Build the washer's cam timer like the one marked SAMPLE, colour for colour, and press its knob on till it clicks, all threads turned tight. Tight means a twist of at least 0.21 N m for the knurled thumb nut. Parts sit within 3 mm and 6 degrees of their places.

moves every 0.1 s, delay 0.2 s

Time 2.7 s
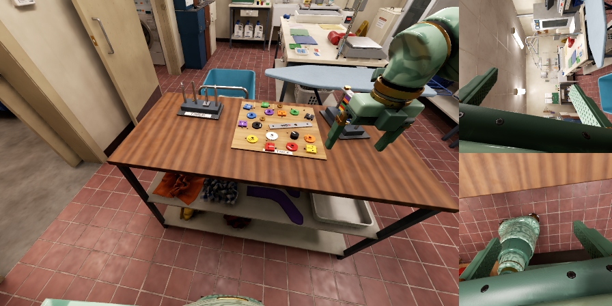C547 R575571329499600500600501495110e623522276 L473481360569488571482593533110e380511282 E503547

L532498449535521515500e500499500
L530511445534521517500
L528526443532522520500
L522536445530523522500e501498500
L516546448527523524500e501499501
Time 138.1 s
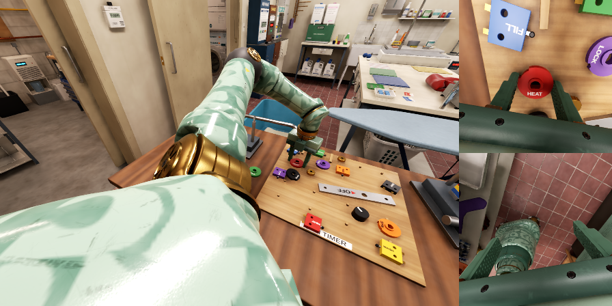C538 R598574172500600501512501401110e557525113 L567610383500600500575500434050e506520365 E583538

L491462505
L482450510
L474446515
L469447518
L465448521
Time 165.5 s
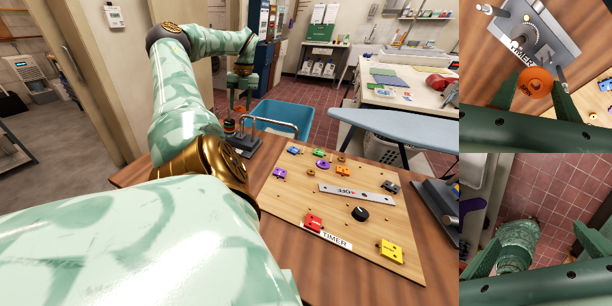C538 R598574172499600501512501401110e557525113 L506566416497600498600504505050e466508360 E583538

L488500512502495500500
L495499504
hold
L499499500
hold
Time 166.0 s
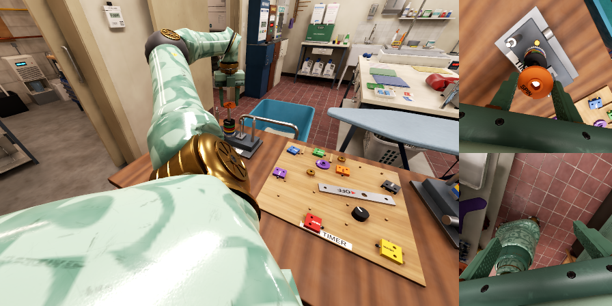C538 R598574172500600501512501401110e557525113 L497567425501600501599499516050e464511360 E583538

L499504500500500501500
L499508501
L500511501
L500514500
L500523499
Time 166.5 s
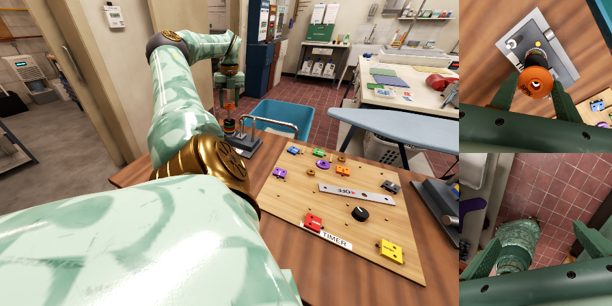C538 R598573172500600501512501401110e558525113 L497569425500600501599500516050e465512360 E583538

L500531500
L500528500
L499519500
L499509500
hold
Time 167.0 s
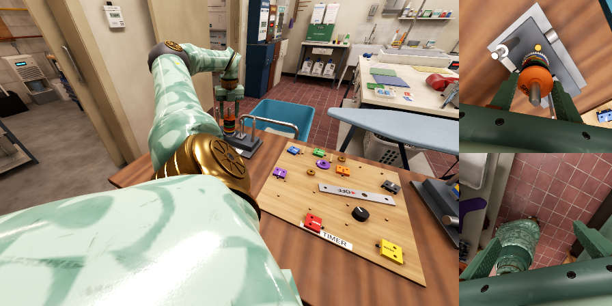C538 R598573172499600501512501401110e558525113 L497582425500600500599500516050e464517362 E583538

hold
hold
L500499500500500500510
hold
hold
hold
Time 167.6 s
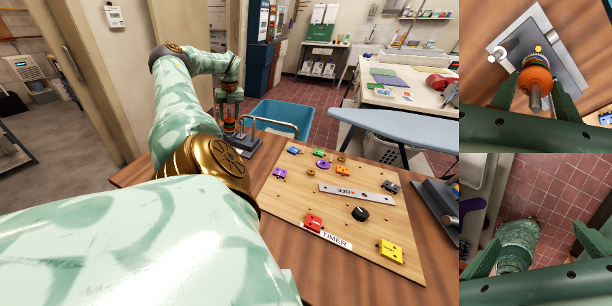C538 R598574172500600501512501401110e557525113 L497583425500600501599500516060e464518362 E583538

L499498499
L499490499
L500477500
L502460499e502487497
L508450496500501500500e505483496
L526461487500503500500e508485498
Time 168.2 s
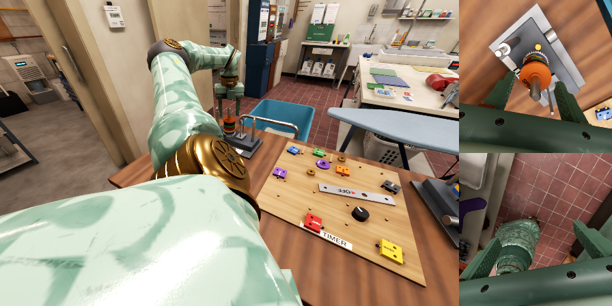C538 R598573172500600500512501401110e558525113 L497577425500600501599500516060e464516361 E583538

L546481477500505500500
L558495472499506500500
L559498471499506500500
L559499471499506500500
L559500470500506499500
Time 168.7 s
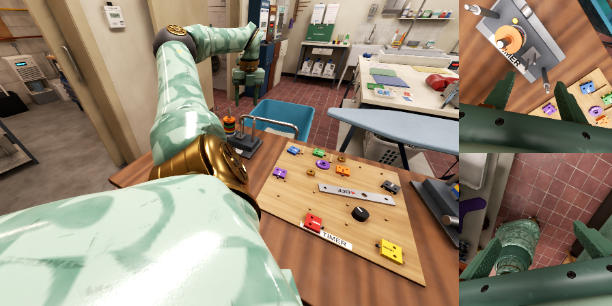C538 R598574172500600500512500401110e558525113 L517563416499600501600501509060e469510361 E583538

L559505471500506499500
L557511472499506499500
L553520474499506499500
L548526477500506499500
L546532478500506499500e536501499
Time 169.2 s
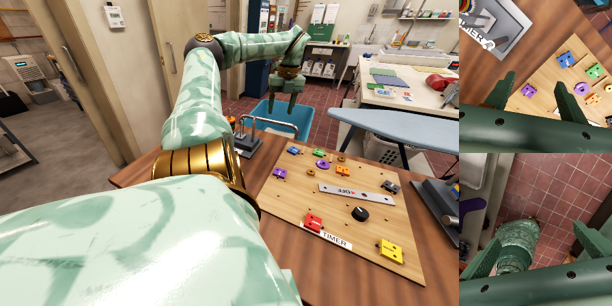C538 R598574172500600500512500401110e558525113 L548566401499600500600501498060e483513365 E583538

L547536478500506499500
L548538478500506499500
L548538478500506498500
L547538478499506498500
L545537478500506498500
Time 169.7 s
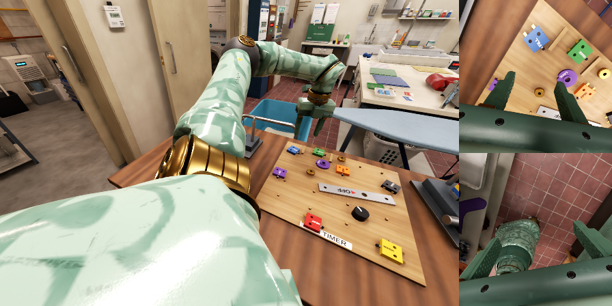C538 R598573172500600500512500401110e557525113 L573583389498600501599502486060e504514364 E583538

L537531482500504498500
L526522488500503499500
L514511494
hold
hold
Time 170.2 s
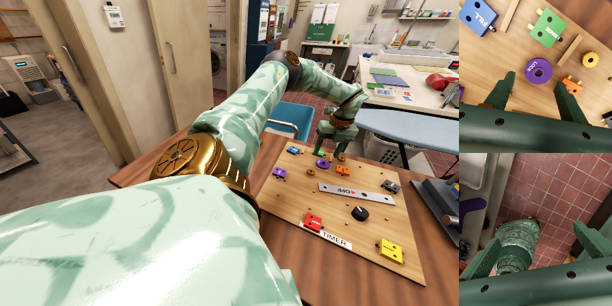C538 R598573172500600500512501401110e557525113 L592599380499600500598501478060e526520358 E583538

hold
L500501501500506499500
L500504501500511499500
L499515501500511499500
L499524501500509500500
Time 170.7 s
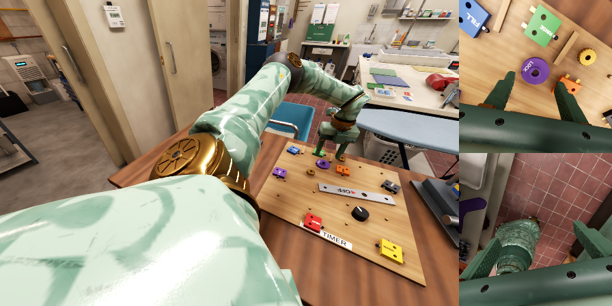C538 R598573172499600501512501401110e557525113 L592600380500600500596500473060e528520358 E583538

L499524501500506500500
L500517500
L500508500
L500503500500500499486
hold
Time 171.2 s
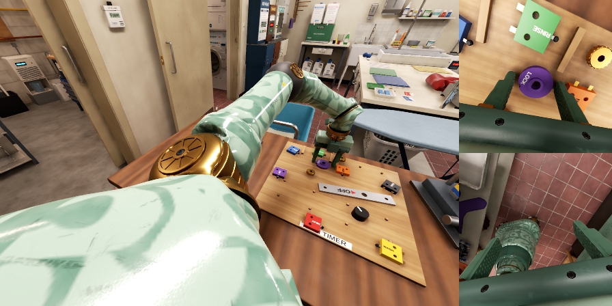C538 R598573172499600501512501401110e557525113 L592610380500600500593500462060e529525358 E583538

hold
hold
L499498500
L499491499
L498481500500499500500
L488468505500493500500
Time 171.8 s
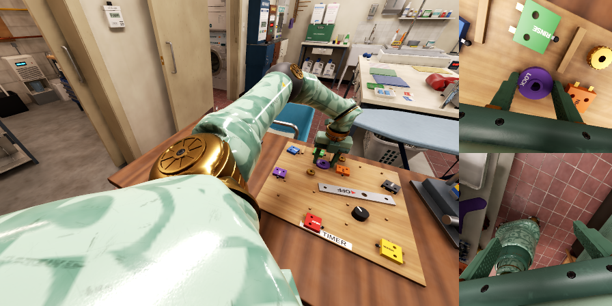C538 R598573172499600501512501401110e557525113 L592610380501600500593499462051e529526358 E583538

L477459510500486500500
L465458516500480500500
L457462519499476501500
L454465521499473501500
L454465521499473501500
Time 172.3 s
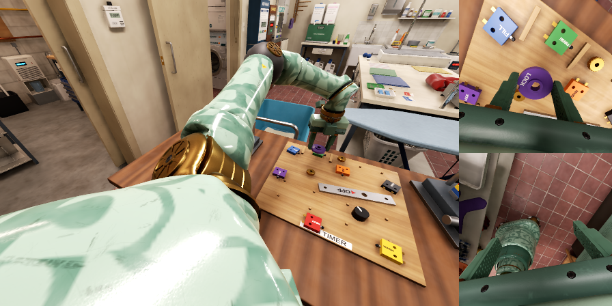C538 R598573172499600501512501401110e557525113 L582592386502600501599498483051e518517361 E583538

L454465521500473502500e456502508
L453466521500473502500e459503505
L452469521500472501500e462499502
L451472522500472501500e465494498
L448477524500472502500
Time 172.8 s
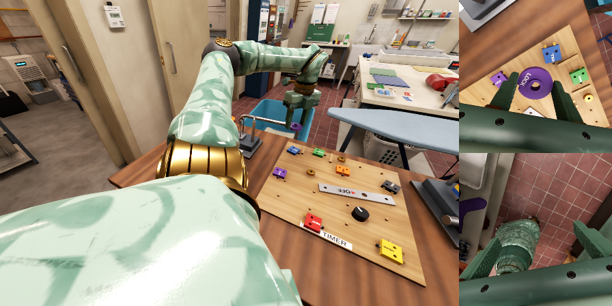C538 R598573172499600501512501401110e557525113 L558574397502600500595498532051e493515366 E583538

L445484526500472502500
L444492527500472501500
L443498527500472501500
L443500527500472501500
L443500527500473501500
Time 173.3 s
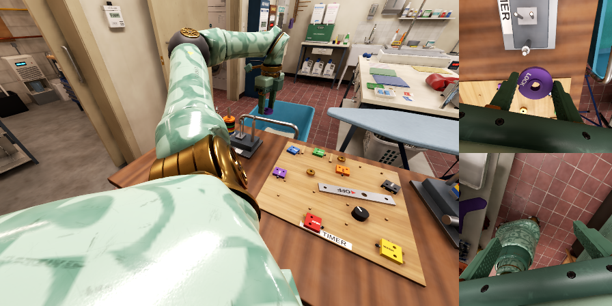C538 R598573172499600501512501401110e557525113 L530566410501600500567499574051e476511363 E583538

L444501527500473501500
L447501525501475501500
L459501519501481501500
L473500513501487501500
L486499507500493501500
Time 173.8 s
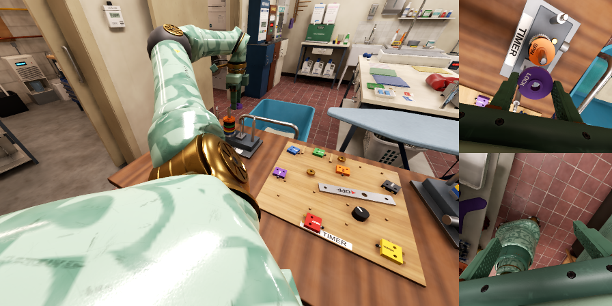C538 R598573172499600501512501401110e557525113 L502566423501600500527499596051e466509360 E583538

L495499502
hold
hold
L500503500501501499500
L499506500
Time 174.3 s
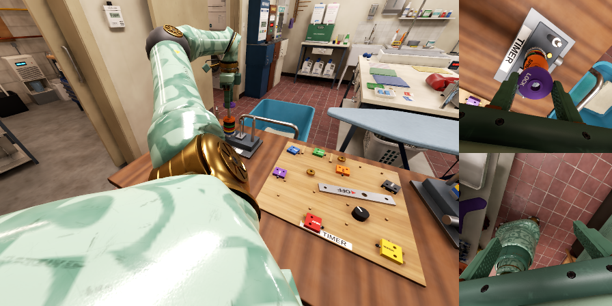C538 R598573172500600501512501401110e557525113 L497567425500600500518500598051e465510360 E583538

L499509500e495507501
L500511500
L500519500
L500525500
L500522500
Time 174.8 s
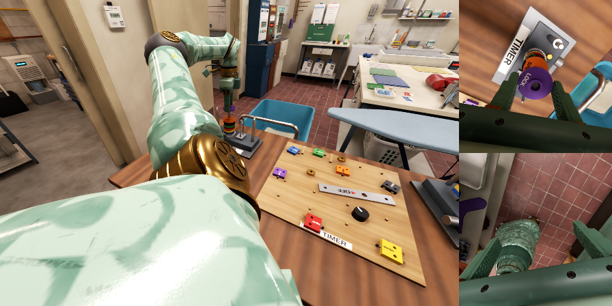C538 R598573172500600501512501401110e558525113 L497571425501600501519499598051e464512360 E583538

L500515500
L500507500
hold
hold
L500500500500500500510
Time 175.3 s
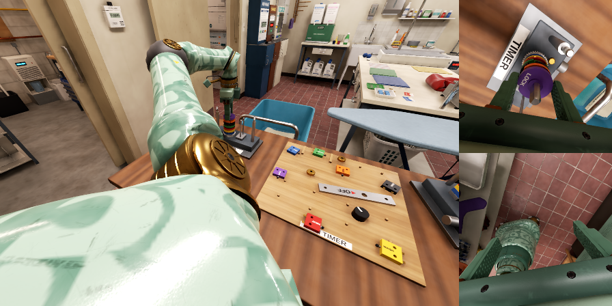C538 R598574172500600501512501401110e558525113 L497580425501600501519499598051e463516361 E583538

L500500500500500500509
hold
hold
L500497499
L500488500
L501477499
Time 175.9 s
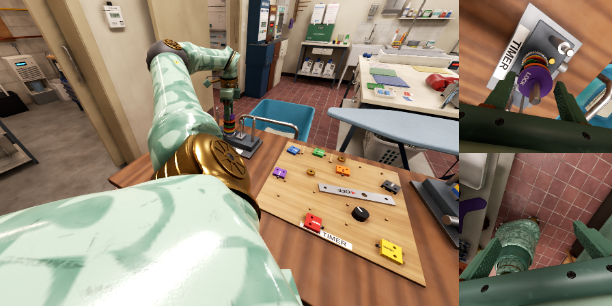C538 R598573172500600501512501401110e557525113 L497580425501600501519499598060e463516361 E583538

L507464497500502500500
L518457494500504500500
L537469488500507500500
L554487482500510500500e519499505
L563498479500511500500
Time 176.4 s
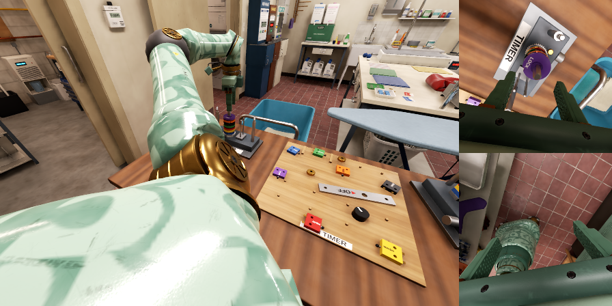C538 R598573172500600500512501401110e558525113 L501566424501600501522499598060e466510360 E583538

L564500479500512500494
L563501479500512500500
L561505480499512500500
L557516482499512499500
L552528483499512499500
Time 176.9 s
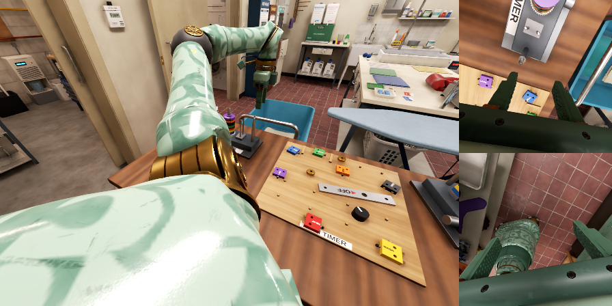C538 R598573172500600500512500401110e557525113 L532563414500600501541499591054e479511364 E583538

L544540486500512499500
L537550489500512499500
L533555491500512499500
L530555491500511499500
L524544493500509498500
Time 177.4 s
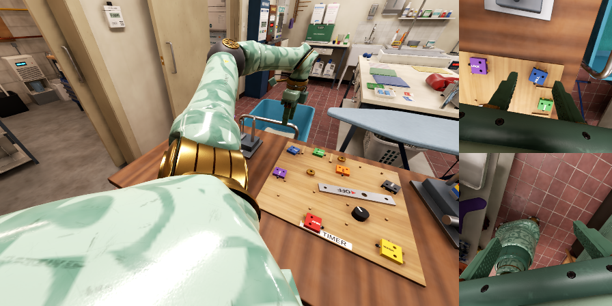C538 R598573172500600500512500401110e557525113 L558579406499600500560500580054e498517366 E583538

L516531495500506498500
L508515498
L503505500500501499500
hold
hold
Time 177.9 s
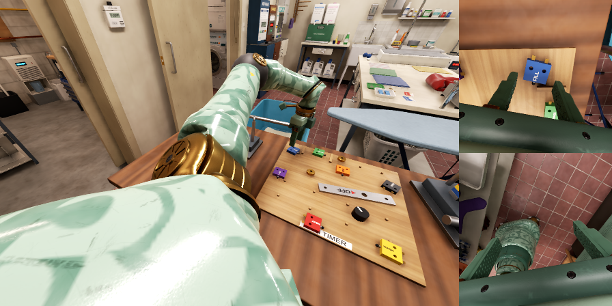C538 R598573172500600500512501401110e557525113 L569599402499600500570501571054e510523365 E583538

hold
hold
L499504500
L499509500
L499517501
L499522501501500500500
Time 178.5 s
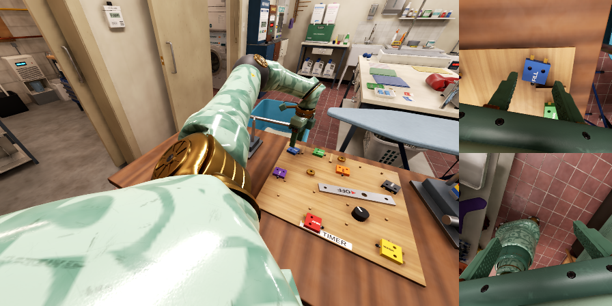C538 R598573172500600501512501401110e557525113 L569600402500600500571500571054e511523365 E583538

L499520500
L499513500
L499506500
L500502500500501500483
L500500500
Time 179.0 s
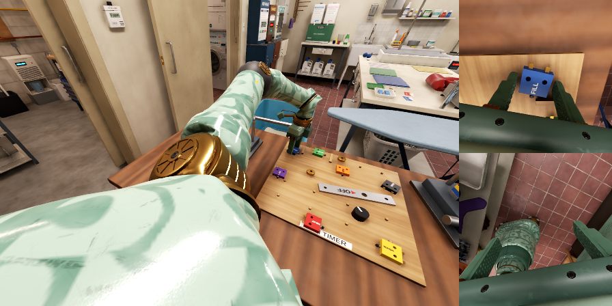C538 R598573172500600501512501401110e557525113 L569609403500600500570500571054e513527365 E583538

hold
L499500500
L499498500
L499491500
L499480500500502500500
L494466501500512500500
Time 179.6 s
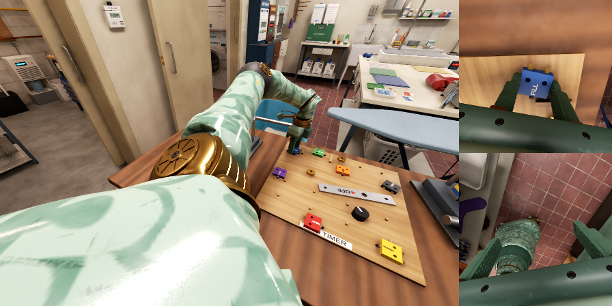C538 R598573172500600501512501401110e557525113 L569610403500600500571500570043e513527365 E583538

L488457502500524500500
L483458503500534500500e473489504
L480463504499539500500e474494504
L479466504499541501500
L479466504500542501500
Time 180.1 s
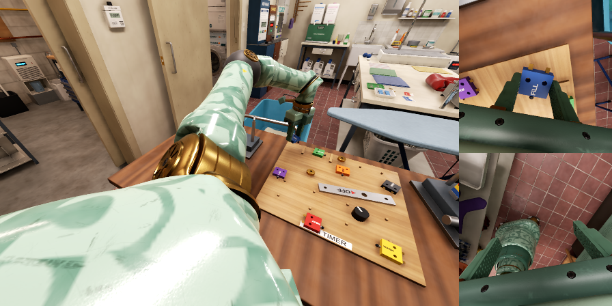C538 R598573172499600501512501401110e557525113 L565592404501600501589499546043e504521366 E583538

L479466504500542501500
L478468505500542500500
L477471506500542500500
L474475506500542501500
L471479507500542501500
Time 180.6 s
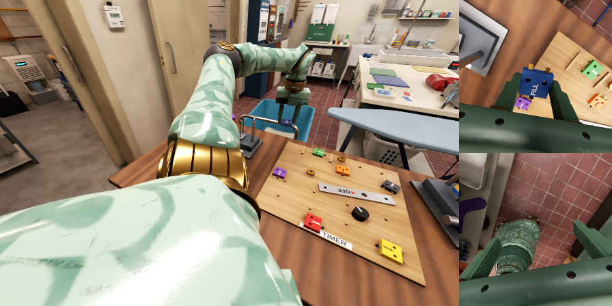C538 R598574172499600501512501401110e557525113 L554575406501600501596499473043e493517366 E583538

L469484507500542500500
L466490508500542500500
L464495509501542501500
L462498510501541501500
L462500510500541501500e477495493
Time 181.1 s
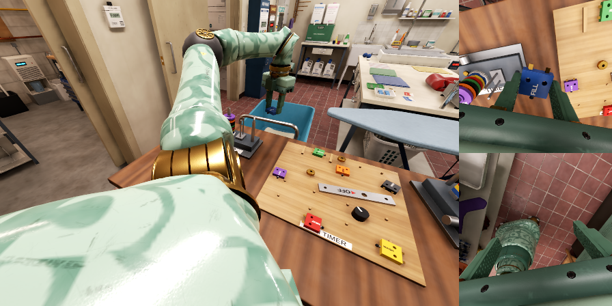C538 R598573172499600501512501401110e557525113 L539565410501600501551500414043e482511364 E583538

L461500510500542500500
L461502510500541500500
L463509509500539501500
L469516508500534501500
L482521505500521500500
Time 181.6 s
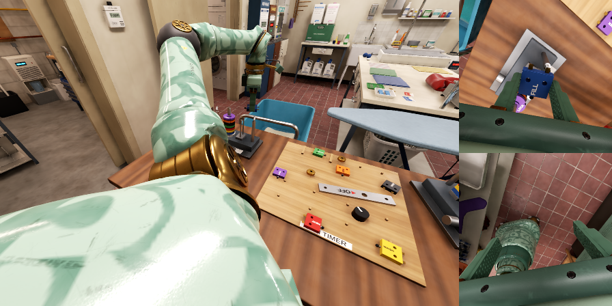C538 R598573172499600501512501401110e557525113 L519566415501600501479501402043e470508361 E583538

L493521502
L499513499
L500504499
hold
hold
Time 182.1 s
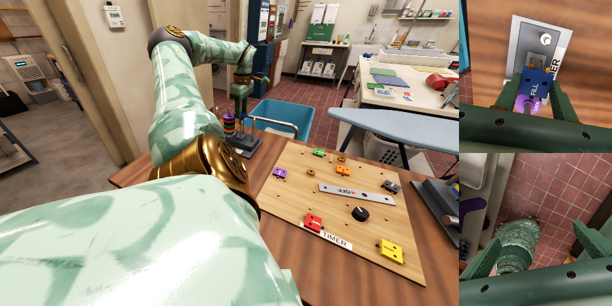C538 R598573172499600501512501401110e557525113 L510575417501600501449501414043e466510360 E583538

Le498506502
Le494514503
Le493519504
Le494520504
Le495519504
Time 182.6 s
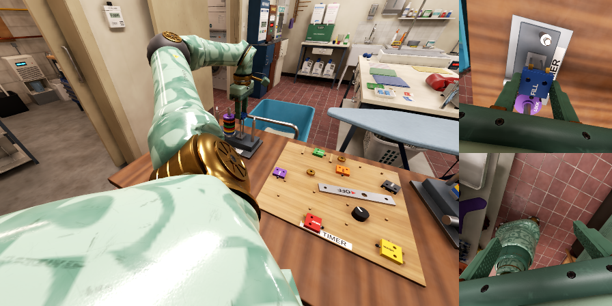C538 R598573172499600501512501401110e557525113 L510575417501600501449501414043e465513361 E583538

L501499500500501501500e498519504
Le499517503
Le499519503
Le498518502
hold
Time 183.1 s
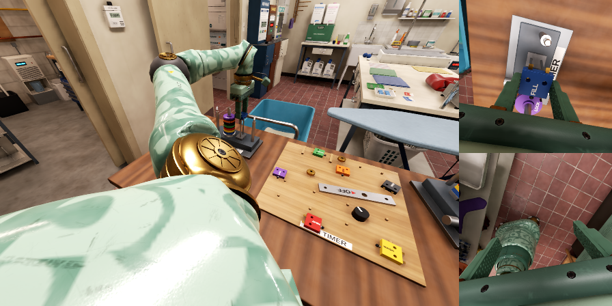C538 R598573172499600501512501401110e557525113 L510575417500600501449501414043e463522363 E583538

hold
hold
hold
hold
hold
L500503499500499499500
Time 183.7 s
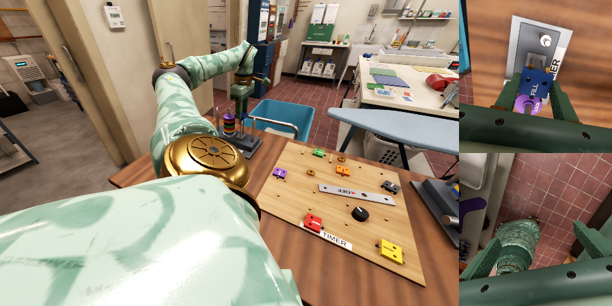C538 R598574172499600501512501401110e558525113 L510575417500600501449501414043e462527363 E583538

L500507499
L500510500
L500514500
L500523500
L499531500
L499535500
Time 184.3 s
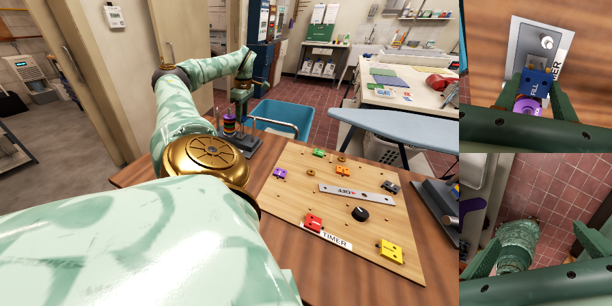C538 R598574172500600501512501401110e558525113 L510580417501600501450501414043e462528363 E583538

L500533500
L500525500
L499515500
L499506500
hold
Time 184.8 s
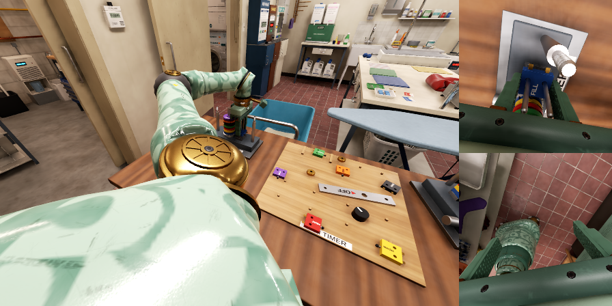C538 R598574172500600501512501401110e558525113 L510596417501600500450501414043e462532364 E583538

L500499500
hold
L500499500500500500510
L500499500500500500509
hold
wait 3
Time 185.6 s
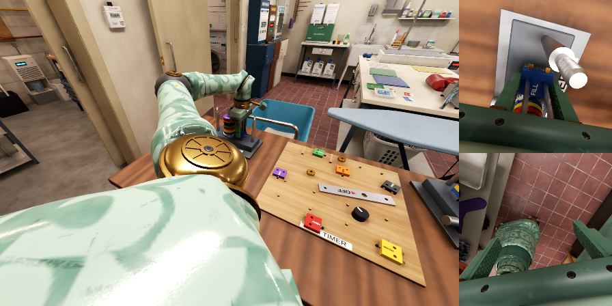C538 R598574172500600501512501401110e558525113 L510598417501600500450501414043e463532364 E583538

L499497500
L499488500
L499475499
L500457499e499491499
L500444499e501487499
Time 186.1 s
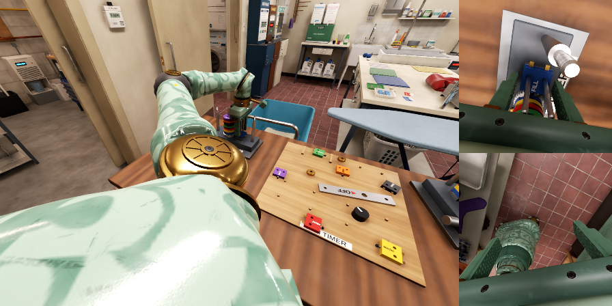C538 R598574172500600500512501401110e558525113 L510594417501600500450501414052e462532364 E583538

L501438499e504483499
L505442492499500500500e506482500
L518461475e502489499
L530479459500501500500e500497500
L537491450e501503501
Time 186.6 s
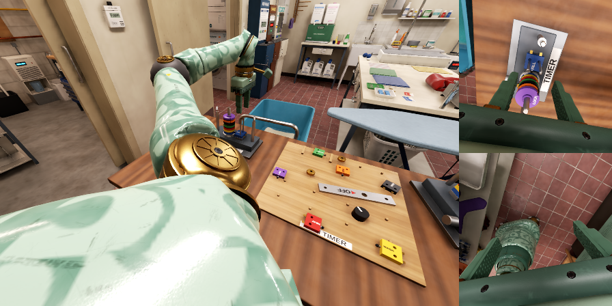C538 R598573172500600500512501401110e558525113 L512566415501600500450501414052e463524363 E583538

L539497448500501500500e506504503
L539502447e513508506
L539506447499501500500
L538510448
L538514448499501500500
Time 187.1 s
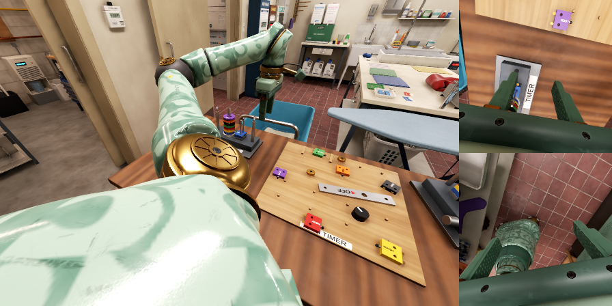C538 R598574172500600500512501401110e558525113 L531563389501600501448501414052e465525364 E583538

L538517449
L538519449499501500500
L537520449499501500500
L537520449
L537519450500501500500
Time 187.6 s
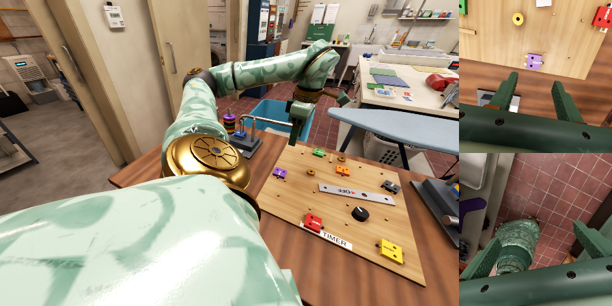C538 R598574172500600500512501401110e558525113 L551572363500600501447501415052e479532368 E583538

L537519450
L537519450500501499500e551519492
L537519450499501499500
L536519451
L536520450500501500500
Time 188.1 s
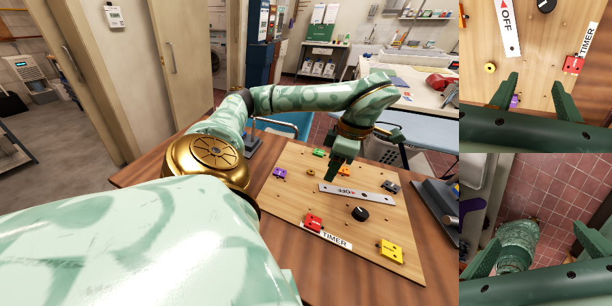C538 R598574172500600500512500401110e557525113 L571582337500600501446501416052e505542367 E583538

L536520451500502500500
L537519451
L536519452500501499500e544509468
L532517456
L524513467
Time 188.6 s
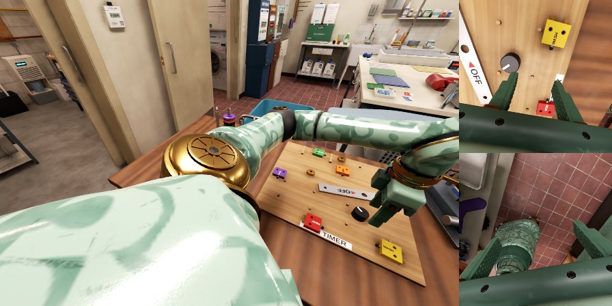C538 R598574172500600500512500401110e557525113 L591592312499600500444500417052e532551355 E583538

L516508479
L507504491
L502501498
hold
hold
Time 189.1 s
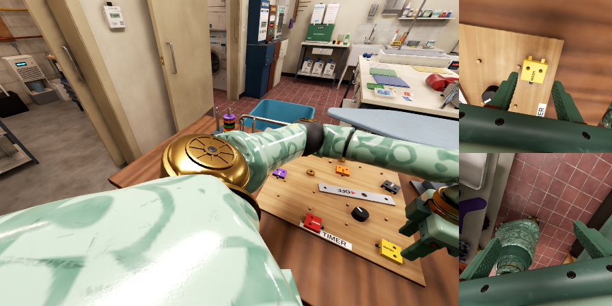C538 R598574172499600500512501401110e557525113 L601598299500600500444500417052e545554344 E583538

L499504502
L498509504
L498518504
L499523502
L500522500
